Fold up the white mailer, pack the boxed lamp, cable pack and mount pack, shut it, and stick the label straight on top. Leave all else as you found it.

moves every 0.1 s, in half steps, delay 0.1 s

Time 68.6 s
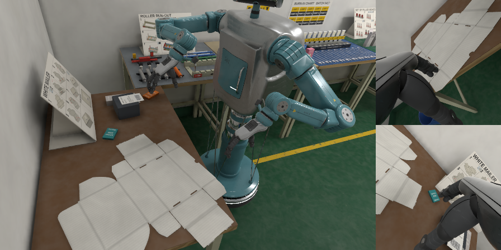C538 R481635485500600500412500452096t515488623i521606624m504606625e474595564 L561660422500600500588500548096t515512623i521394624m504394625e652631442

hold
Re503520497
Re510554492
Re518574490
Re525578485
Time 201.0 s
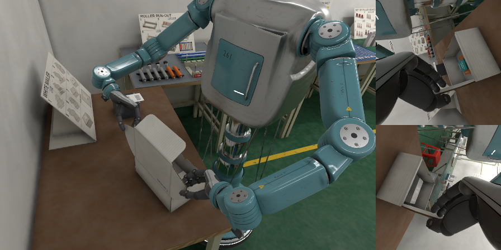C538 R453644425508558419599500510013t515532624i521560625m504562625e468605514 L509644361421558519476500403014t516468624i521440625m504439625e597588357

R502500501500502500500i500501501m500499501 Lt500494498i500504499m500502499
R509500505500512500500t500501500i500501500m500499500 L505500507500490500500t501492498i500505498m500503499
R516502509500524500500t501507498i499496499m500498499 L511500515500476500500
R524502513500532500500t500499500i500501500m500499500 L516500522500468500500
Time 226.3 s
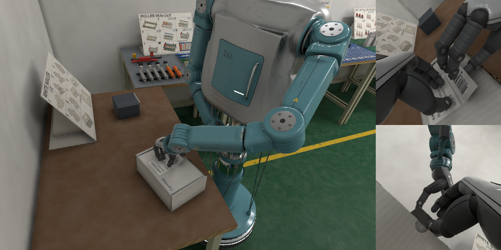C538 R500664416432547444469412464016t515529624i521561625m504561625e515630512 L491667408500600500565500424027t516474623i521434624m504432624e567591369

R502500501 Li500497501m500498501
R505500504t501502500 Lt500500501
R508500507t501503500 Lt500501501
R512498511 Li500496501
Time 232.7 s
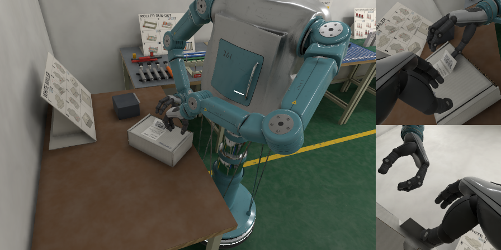C538 R481658464455542421479409463059t516510625i521584625m504585625e487607555 L497654440506599509587500450034t515477625i521429625m504429625e568594370

R500500500t499499500 L414518550
Rt499500500 L421520545
L433524537
L455532524e478522558
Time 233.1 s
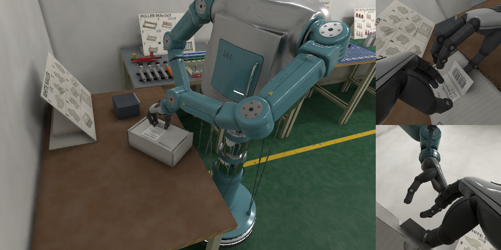C538 R481658464455542422479409463061t515509624i521584625m504585625e487607555 L480658450506599509587499450034t515477625i521429625m504429625e553596385

L477542511e499530544
L493544502
L497536500
L498524499
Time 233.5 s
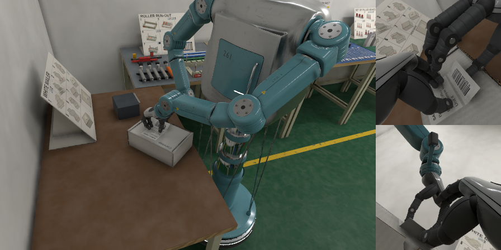C538 R481658464455542422479409463060t515509624i521584625m504585625e487607555 L475666453506599509587499450034t515477625i521429625m504429625e550600395

L503516497
hold
Lm500497502
Lm500496502
R500500500
R502500504 Lm499495502
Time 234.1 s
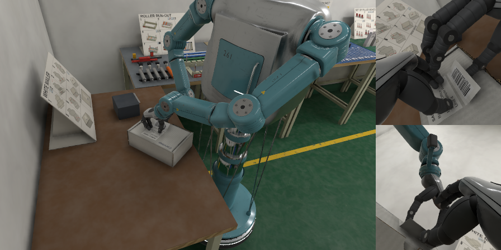C538 R482658464455542422479409463060t515509624i521584625m504585625e487607555 L475667453505599509587500450033t515478625i521429625m504431624e550600396

R505500510
R505500512 Lt500499499
R505498512 Lm500494503
R505498512
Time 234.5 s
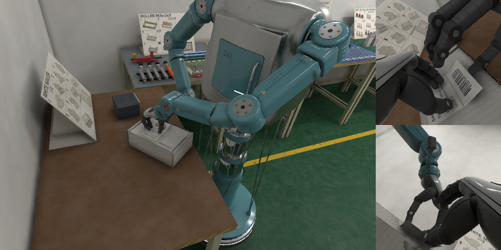C538 R483658465455542422479409463060t515509624i521584625m504585625e488607555 L475667453505599509587500450033t515478624i521429625m504431624e550600396

R505498512 L504516495m500493503
R505500512 Lm499492504
R506500511
Lt501499501m499491504
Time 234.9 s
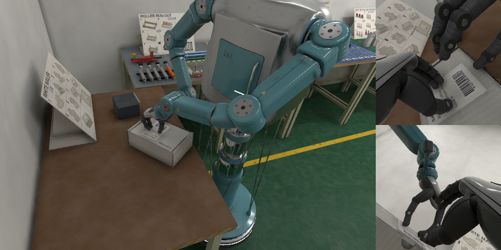C538 R484657468455542422479409463060t515509624i521584625m504585625e488606557 L475667453504599509587501450033t515478624i521429625m504431624e550601396

hold
R497500500 Lm500490504
Lm500490504
Lm500489504
hold
Lm499488504
R497502500
Lm499487504
Lt500501500
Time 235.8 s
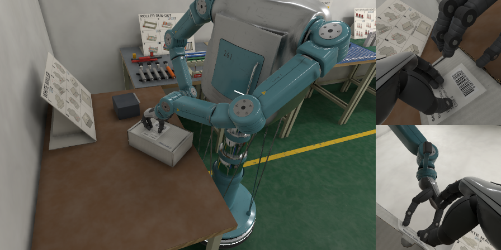C538 R485657469455542422479409463060t515509624i521584625m504585625e488606557 L475667453504599509587501450032t515477625i521429625m504431625e550601396

hold
Lm499486504
Lm499486505
R491488516t500495500i500505500m500505500 L504506495494500500500m499485505
R481468539 L504490493483500507500
R462458552 L495482482483500507500m500486503
R442458551 L482482469492500503500m500497500
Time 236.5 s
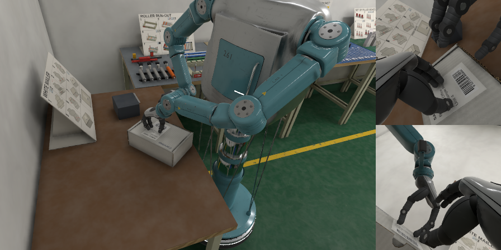C538 R483654473455543422479409463067t515506624i521588625m504588625e487602560 L475666452502600504587501450038t515478624i521429625m503421629e551601395

R426460545 L482494469m501508498
R418460539 L490512481m500511497
R412462540 L497520495m500509497
R410462538 L500522500m500505498
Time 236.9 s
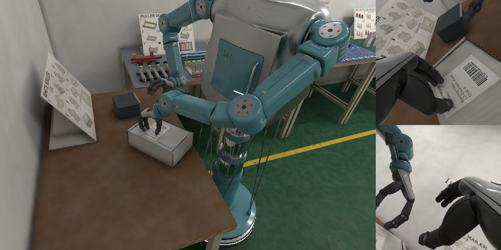C538 R468645482455543422479410463070t515505624i521589625m504589625e480588566 L472664447500600501587500450037t515478624i521429625m504424627e550599393

R434472530 L502514501
R470488513
R493498502 L501500498
L501486498
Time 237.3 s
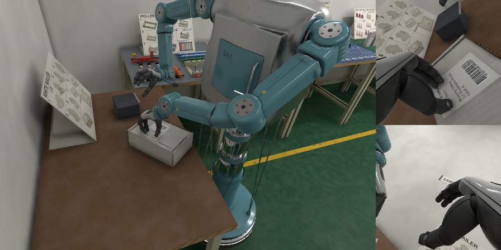C538 R455640488455542421479409463070t515505624i521589625m504589625e476579568 L472666447500600501587500450035t515478624i521429625m504428625e550599394

R500500500 L513474519
L532474552e502502501
L543488575e505518518
L543506578e517540536
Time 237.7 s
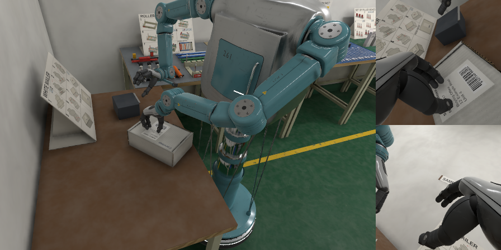C538 R455639488455542421479409463070t515505624i521589625m504589625e476579568 L475663451500600501587500450034t515478624i521429625m504429625e550599394

L532518557e517540536
L514522526
L503520505
L500520500
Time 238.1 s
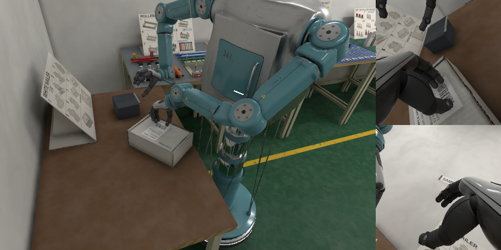C538 R455640488455542421479409463070t515505624i521589625m504589625e476579568 L482665463500600500587500450034t515478624i521429625m504429625e553606400

L500514500
Lt500501500i500499500m500499500
L503488497t501506500i500493500m500492500
L505460494t501514500i500488500m500485500
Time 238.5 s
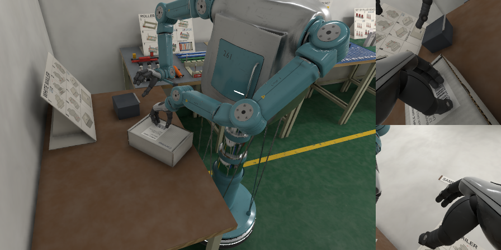C538 R455640488455542422479409463070t515504624i521589625m504589625e476579568 L482667463500600501587500450035t515478624i521429625m504429625e553606400

L517448483t500517500i500484500m500483500
L538458472t500512500m500489500
L558472455m500496500
L576478441t500501500
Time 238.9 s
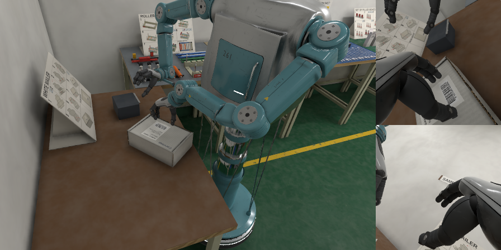C538 R455640488455542421479409463070t515505624i521589625m504589625e476579568 L486659460500600501587500450068t515494625i521412625m504411625e555605394

L586482435
L591482433e573488423
L591484433e577480427
L589484432
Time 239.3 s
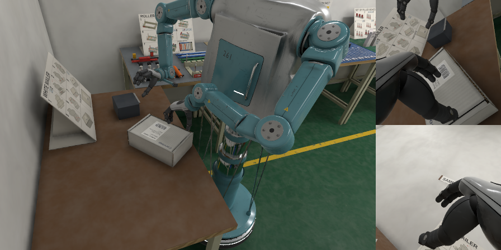C538 R455640488455542421479409463070t515504624i521589625m504589625e476579568 L503654447499600501587501450070t515496625i521411625m504411625e570605378

L591482433
L591482433
L568488450
L531496477
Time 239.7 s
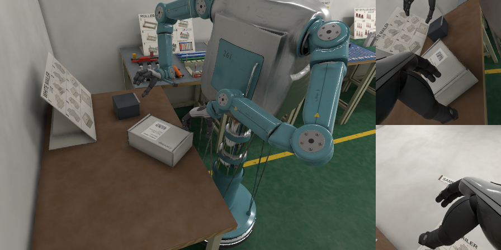C538 R455640488455542421479409463070t515505624i521589625m504589625e476579568 L522650433499600501587501450070t515496625i521411625m504411625e590599365

L507500495
hold
L500500500498500499500
L500500500
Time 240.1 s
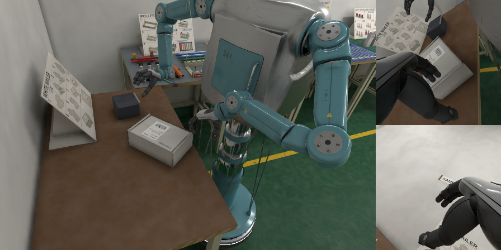C538 R455640488455542421479409463070t515504624i521589625m504589625e476579568 L526650430500600501587500450070t515496625i521411625m504411625e594597362

hold
hold
hold
hold
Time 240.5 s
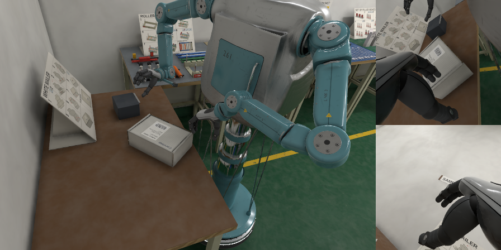C538 R455640488455542421479409463070t515505624i521589625m504589625e476579568 L526650430500600500587500450070t515496625i521411625m504411625e594597362

R502500501
hold
hold
hold
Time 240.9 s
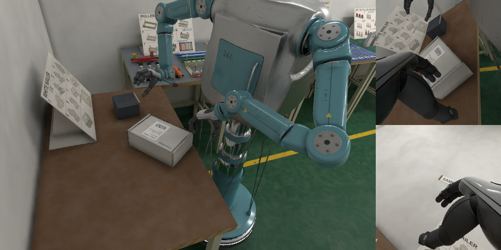C538 R455640489455542421479409463070t515504624i521589625m504589625e476579568 L526650430500600500587500450070t515496625i521411625m504411625e594597362

done
